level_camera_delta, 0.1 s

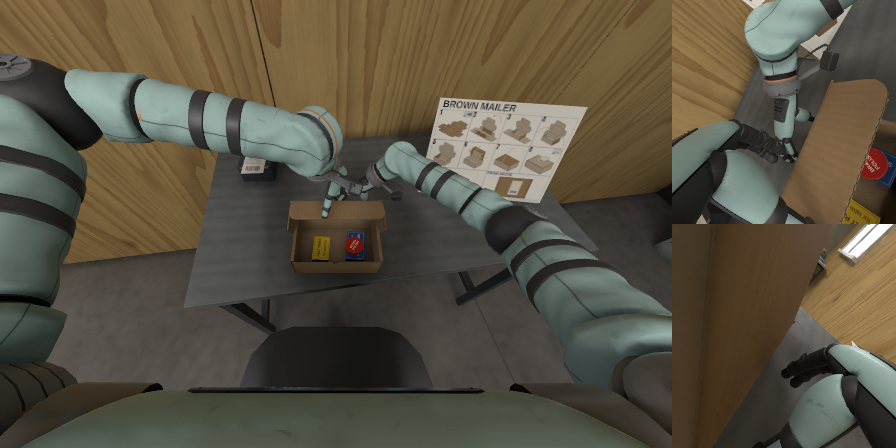R 46 544 423, -9 99 -5, -100 -9 2, 77, tips 13 -6 104, 18 84 105, 4 84 105. L -6 385 315, -10 98 -17, -37 -19 -91, 77, tips 12 6 105, 17 -84 105, 4 -84 105. Base. Head 0 53. Camera 1423, 0 83 55, 100 0 0

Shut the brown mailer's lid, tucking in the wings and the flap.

R500500499500500500501t500500500i500500500m500500500 L500500500500500500499t500500500 B500500500 E500500
